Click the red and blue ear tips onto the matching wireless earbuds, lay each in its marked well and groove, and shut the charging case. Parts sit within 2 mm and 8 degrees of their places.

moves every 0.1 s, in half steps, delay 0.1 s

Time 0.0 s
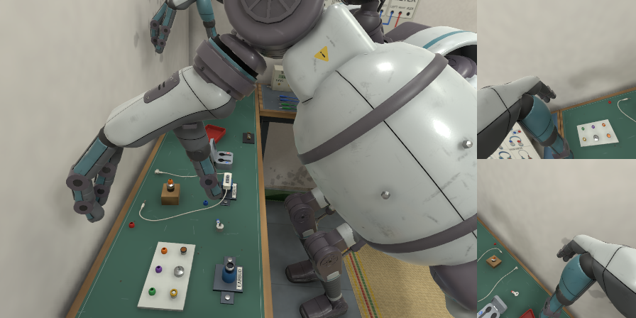C534 R472547443500600500403499475119t521486652i530630654m506630655e486518562 L482564319500600500597500526119t522514652i530370654m506370654e591574282

hold
Li499500500m500502500
Li497500500m500524498
Li495500500m500553482
Li493500499m502566454
Lm503548449
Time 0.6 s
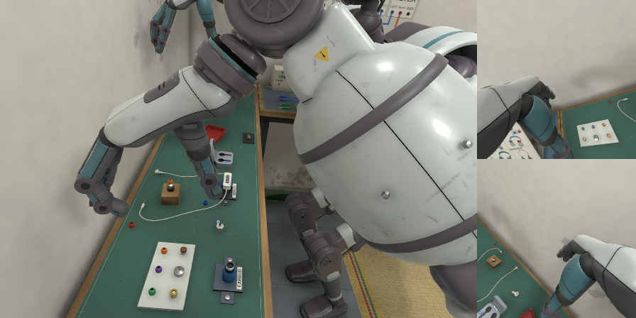C534 R472547443500600500403499475119t521486652i530630654m506630655e486518562 L482563319500600500597500526095t522514652i525372654m506425634e591574282

Lm502521464
hold
Lm500502492
Lm500500494
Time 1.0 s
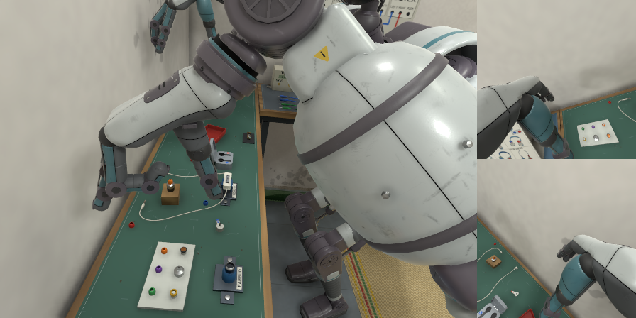C534 R472547443500600500403499475119t521486652i530630654m506630655e486518562 L482563319500600500597500526083t522514652i522374654m508446597e591574282

Ri499500500m500498500
Ri497500500m500476498
Ri494500500m501446482
Ri493500499m502434454
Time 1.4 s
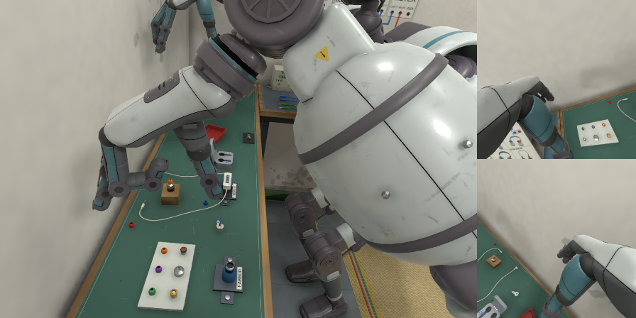C534 R472547443500600500403499475109t521486652i527630653m506602651e486518562 L482563319500600500597500526083t522514652i522374654m508446593e591574282

Rm502453449
Rm502480464
hold
Rm500498492
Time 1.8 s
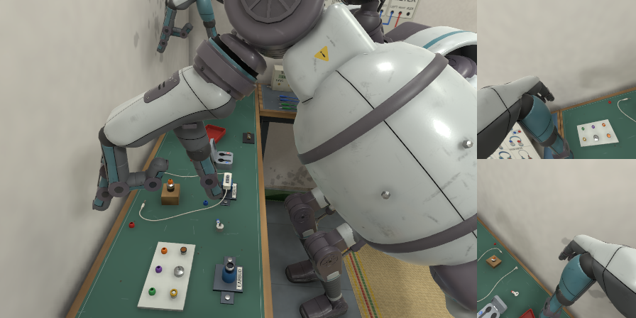C534 R472547443500600500403499475083t521486652i522626654m508555599e486518562 L482563319500600500597500526083t522514652i522374654m508446593e591574282

Rm500499494
hold
R500502500 L500502500
Re500496502 Le504496500
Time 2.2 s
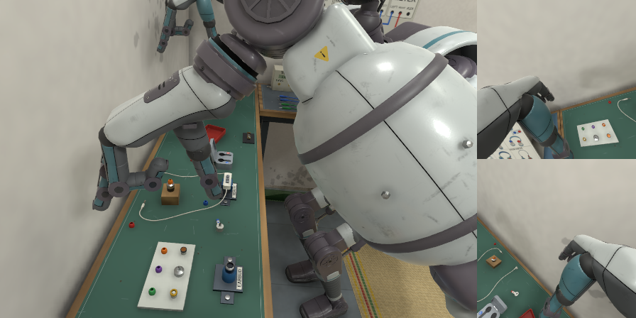C534 R472547443500600500403499475083t521486652i522625654m508554593e486518562 L482564319500600500597500526083t522514652i522374654m508446593e591574282

hold
Re502492502 Le510488501
Re502490502 Le512486501
Re504486504 Le514482500
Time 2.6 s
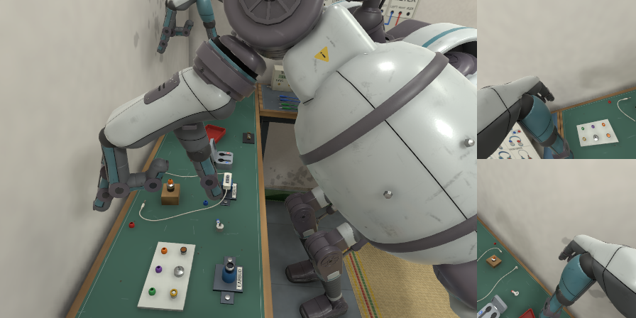C534 R472547443499600500403499475083t521486652i522625654m508554593e487516562 L482563319500600500597500526083t522514652i522374654m508446593e593571282

Re504488504 Le514484502
Re504488504 L500502500e516482502
Re504484504 Le518478502
R500504500e504484504 Le518478502
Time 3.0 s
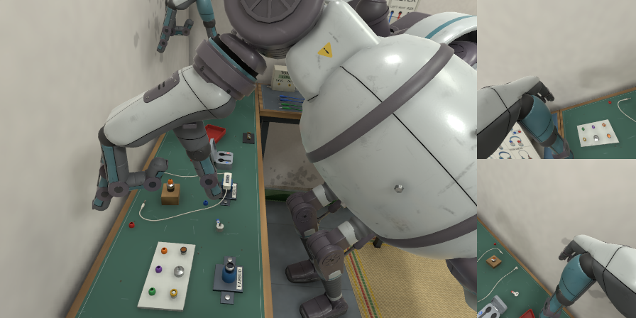C534 R472547443500600500403500475083t521486652i522625654m508554593e487513563 L482564319501600500597499526083t522514652i522374654m508446593e596568282

Re504482504 Le518474502
Re504480504 Le520472500
Re504480504 L500502500e520470500
Re504480504 Le520472502
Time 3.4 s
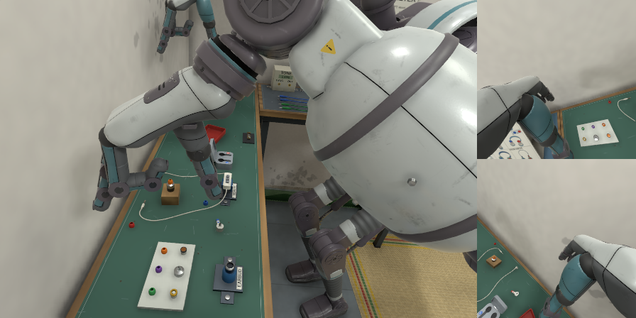C534 R472548443500600500403500475083t521486652i522625654m508554593e488509564 L482564319501600500597499526083t522514652i522374654m508446593e600562282

Re504478504 Le520470502
R500502500e504478504 L500502500e520470502
Re504480504 Le518470502
Re504480504 Le516472504
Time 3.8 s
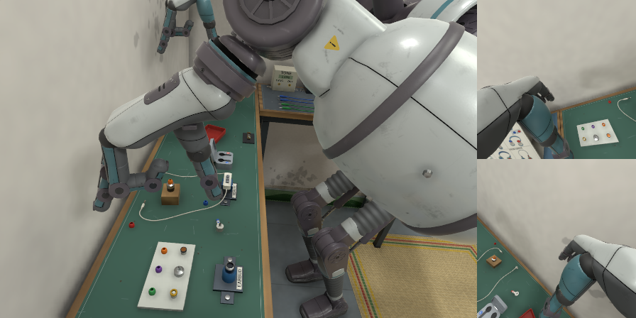C534 R472548442500600500403499475083t521486652i522625654m508554593e489505564 L482564319501600500597500526083t522514652i522374654m508446593e604556283

Re504478502 Le518470504
Re504474502 Le518466504
Re506474503 Le518464502
Re506476503 Le516468504
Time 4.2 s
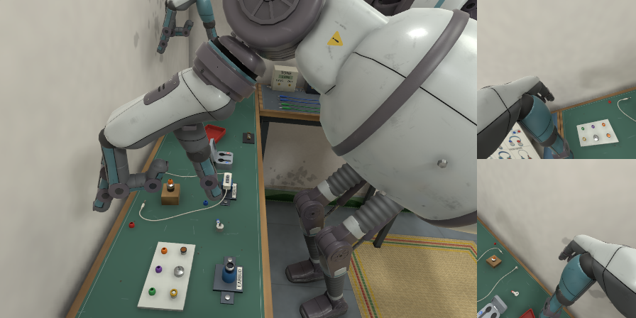C534 R472548442500600500403500475083t521486652i522625654m508554593e489499565 L482564319501600500597499526083t522514652i522374654m508446593e607549283

R500502500e506476503 Le516466504
Re506474503 Le516464504
Re506474503 Le515466506
R502502500e508470503 L502502500e515466506
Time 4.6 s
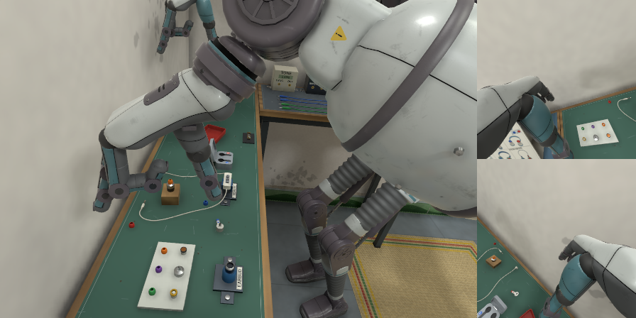C534 R472548442500600500403500475083t521486652i522625654m508554593e491494565 L482564319501600500597499526083t522514652i522374654m508446593e610542284

Re508470501 Le513466506
Re508474501 Le511468507
Re510470501 Le511466507
Re512468501 Le511466509
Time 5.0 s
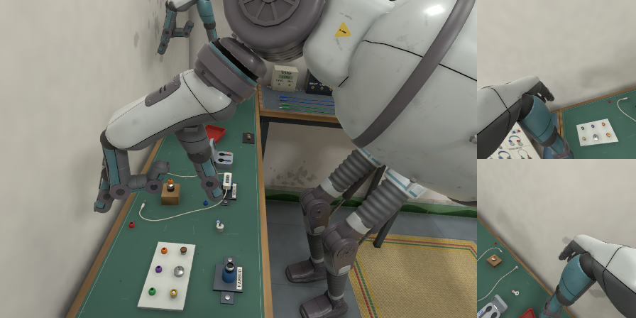C534 R472548442500600500403500475083t521486652i522625654m508554593e492488565 L482564319501600500597500526083t522514652i522374654m508446593e613535286

Re512466499 L500502502e511466509
Re514464500 Le509466511
Re516462498 L500500500e511466511
R500498500e518462498 Le511466513
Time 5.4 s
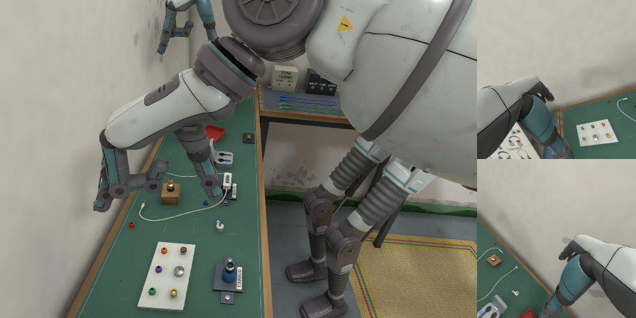C534 R472548442500600500403500475083t521486652i522625654m508554593e495480565 L482564319501600500597499526083t522514652i522374654m508446593e615528288

Re518464498 L502500500e509468513
Re516470498 Le507474511
Re514476498 L500500500e505482511
Re514478498 Le505484509
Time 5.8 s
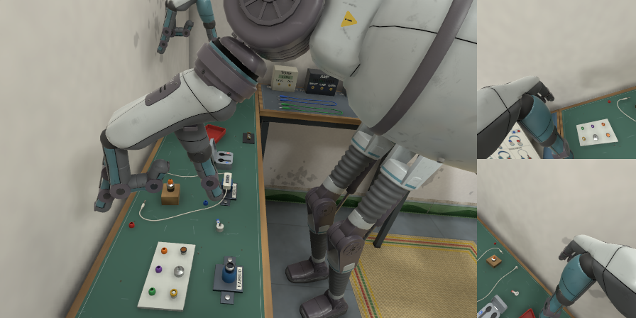C534 R472548443500600500403500475083t521486652i522625654m508554593e498474564 L482564319501600500597499526083t522514652i522374654m508446593e617523290

R500494500e514478500 L498494500e503484508
Re512482499 Le503488506
L500496500
R498496500e508488499 Le504494504
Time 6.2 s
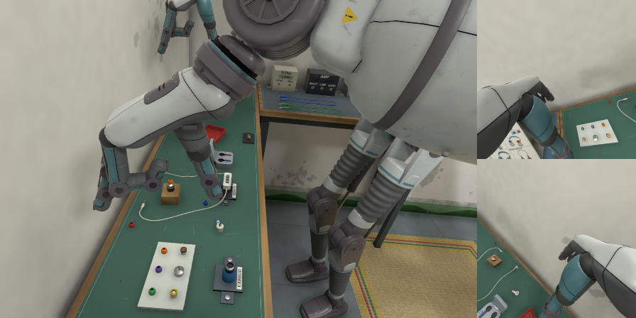C534 R472548443500600500403500475083t521486652i522625654m508554593e500470563 L482564319501600500597499526083t522514652i522374654m508446593e617520292

R498496500e506490499 L500496500
hold
hold
hold
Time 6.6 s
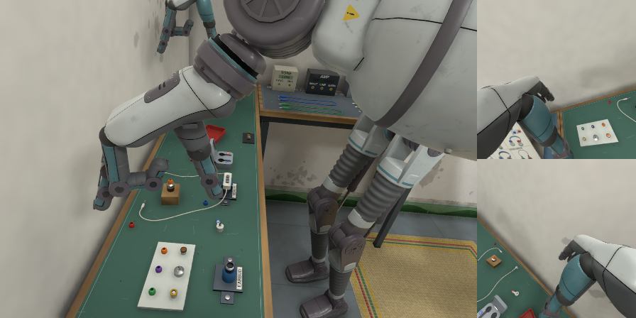C534 R472548443500600500403500475083t521486652i522625654m508554593e501469563 L483565319501600500597499526083t522514652i522374654m508446593e617520292

hold
L500496500
hold
R502500498t500503501i499496501 L499502508500504500500t500497501i500504501
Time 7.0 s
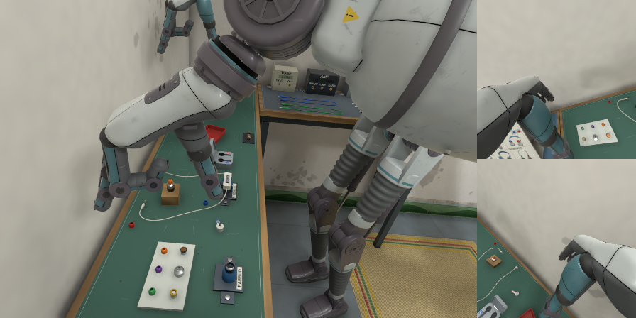C534 R472548443500600500403500475083t521486652i522625654m508554593e501469563 L482564319501600500597499526083t522514652i522374654m508446593e618520292

R504506496502498500500t500506501i499493500 L500510520500512500500t500494501i500507500
R507514493504494500500t500509501i500490500 L502522534500522500500t500491501i500509500
R507518491506492501500t500511500i500491499 L503526543500532502500t500489500i500509499
R509520489508490501500t500511500i500491500 L505526547502540502500t499489500i499509499
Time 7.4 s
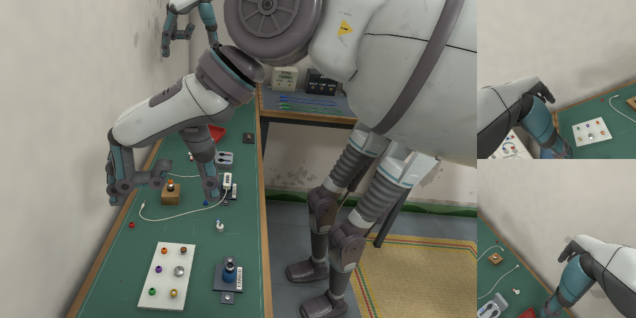C534 R473550441500600502404500472067t522496653i521614655m508554593e500470561 L483568325500600500599500511068t522504653i522386655m508446593e618521293

R511520487508488499500t500511500i500491500 L505526549502544502500t499489500i499509500
R511520487508486499500t500510500i500490495 L505526549502546500500t500490500i500510495
R511520489508486499500t500509499i501490489 L503528547502548500500t500491499i501510490
R511522489508486499500t500510494i502491485 L503526545502548500500t501490493i502510485
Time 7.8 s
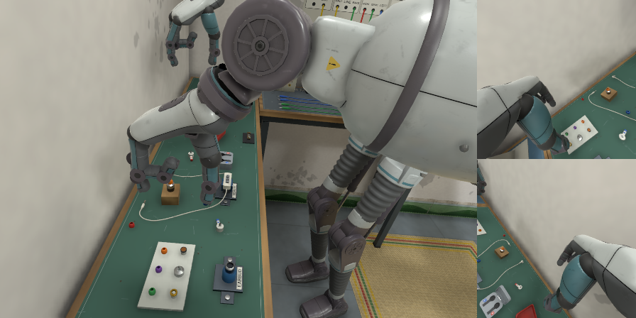C534 R475555439500600508407503463047t522509653i522600649m508554593e498471557 L484574335500600500598500478048t521491653i522400649m508446593e617522293

R509522489510486499500t502511486i503491486 L503528545502548502500t502489486i503509486
R509520489510488501500t502511481i502491491 L503526545502548502500t502490483i502509491
R509518489508488501500t502508486i502491496 L503528545502548500500t502493487i502509496
R511520489508486499500t500507493i501494499 L503526545502548500500t500493493i501509499
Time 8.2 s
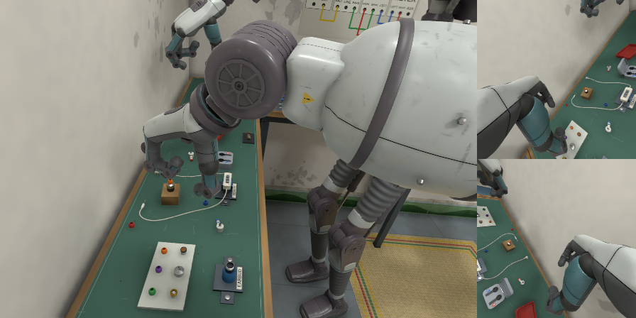C534 R477559437499599515411506454027t524523635i525588635m508554593e496471552 L485580345499600501584501446028t524477636i525412635m508446593e613525295

R511520491508486499500t500508498i501495500 L503528543502548500500t500492498i501505500
R511520491510486499500t500504501i500499500 L501528544502548500500t500491499i501505500
R509520489510488499500t500500501i500496499m500500498 L503530545500548500500t500493500
R509520489508488499500t500499500i500499500m500501500 L503532545500548500500t500498500
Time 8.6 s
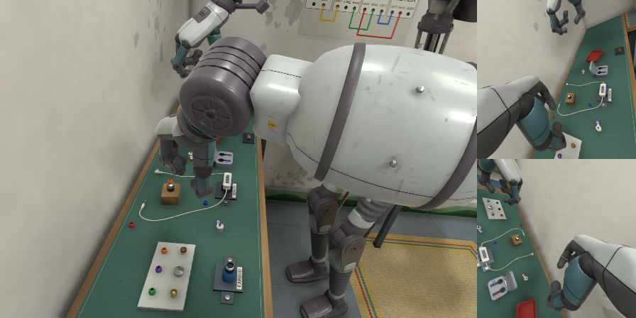C534 R480564435498598522416510446019t524529634i526584635m508554593e494472547 L485586354499600502560502420015t524468633i526419635m508446593e606530299

R509520489508488499500t500503499i500499500 L503532543500548500500t500499500
R509520491508486499500t500505499m500500501 L503534545500548500500t500498500
R511520489508486501500 L503534545500548500500t501500500
R511522489510486501500t501505498i501494498m500500498e491496471 L503538547500548500500t501498499i500503499m500500499e448518531
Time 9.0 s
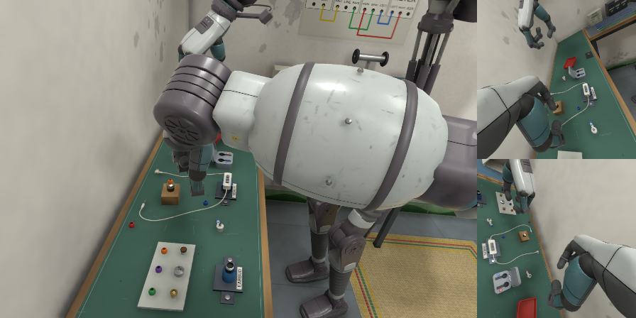C534 R482568433496596528422514439015t524533633i526583635m508554593e492472543 L486593363499600502529503404013t524466634i526420635m508446593e597535305

R511522489510486499500t500499500i500500501m500500499 L503540547500548500500t500499500i499500500m501500500
R509520487508488499500t500501500i500499500 L503546547500548500500t500499500i500501500
R511522487508488499500t500500501i500503501m500500501 L503554549500548500500t500498500i500499500
R511522489508488499500 L503558549500544500500i500499500
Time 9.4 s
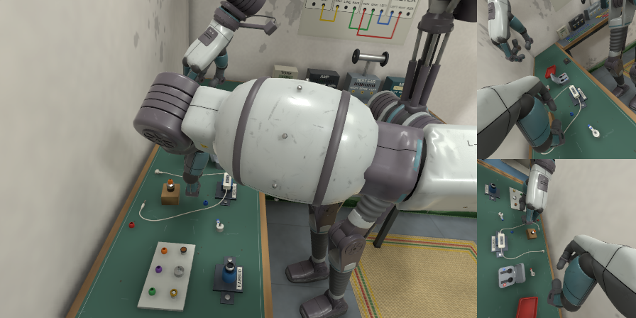C534 R484573431493594534428519433013t524534633i526581635m508554592e490473536 L487603373500600503494503400011t524465633i526421635m509446593e586540313

R511520491508488499500i500501500 L503558545500536500500m499500500
R509518493506492501500 L502554536500524500500
R509514493502496500500 L501544524500514500500
R505508494502498500500 L500528514
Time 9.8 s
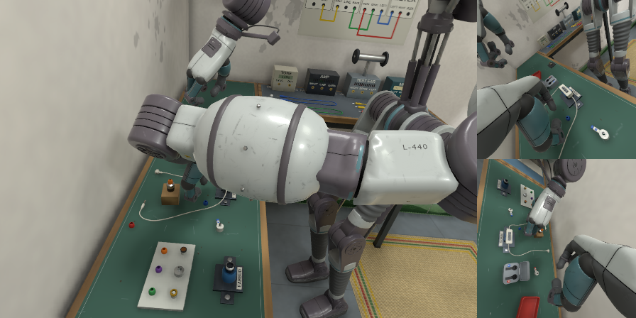C534 R486577430491592537432522430013t524535633i526582635m508555593e489474532 L487614381500600504475504403010t525463633i526420635m508446593e580545321

R502504498 L501516506498502500500
hold
L500502500
hold
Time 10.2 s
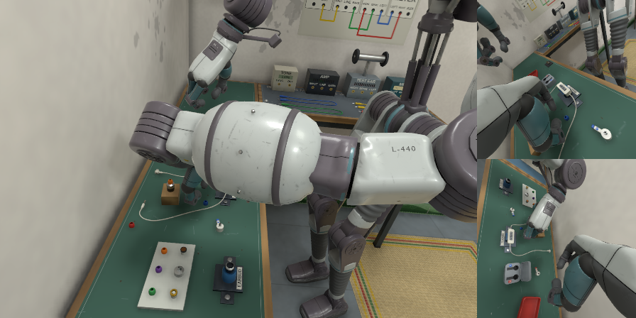C534 R486577429491592538432522430013t524535633i526582635m508555593e489474531 L488616382500600503474503404010t525463633i526420635m508446593e579546322

hold
R500500498
hold
hold
L508512499t499498500i500503500
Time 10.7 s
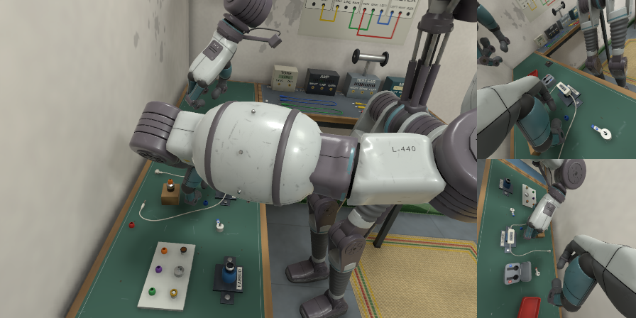C534 R486577429491592538432522430013t524535633i526582635m508555593e489474531 L488616382500600503474503404010t525463633i526420635m508446593e579546322

L514524500t500499500i500502500
L516530500t501494498i501506498m500500497
R500500500 L512526497t500498500i500502500m501500500
L506522497t500498499i500502499m501500500
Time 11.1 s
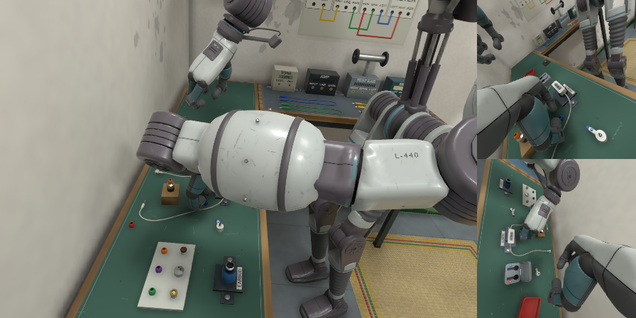C534 R486577429491592538432522430013t524535633i526582635m508555593e489474531 L491622382500600503474503404004t525459632i527425634m508446591e582548322

L504516498t500495498i501506498m500500498e500500500
L500510502t500502501i500499501m499500501e498498500
Lt500502502
Lm500500502
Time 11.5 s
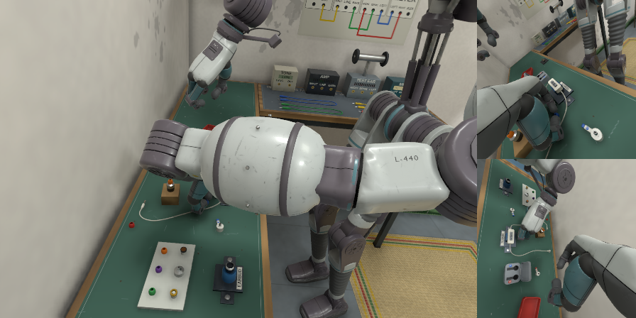C534 R486577429491592538432522430013t524535633i526582635m508555593e489474531 L491624382500600503474503404002t525459632i527426634m508446592e582548322

L502502500
Li499498501
Lt499502501
Li499498501
hold
Lt500499501i500500501
L498502498t500495501i500504501
Lt500495500
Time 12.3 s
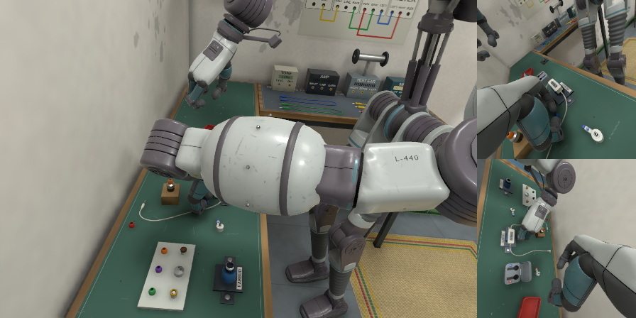C534 R486577429491592538432522430013t524535633i526582635m508555593e489474531 L491624381500600503474503404002t524458634i527425635m509446593e582548322

Li500505500
L500504498t500496500i501505500
Lt500497500i500505500
Lt500497500i500505500
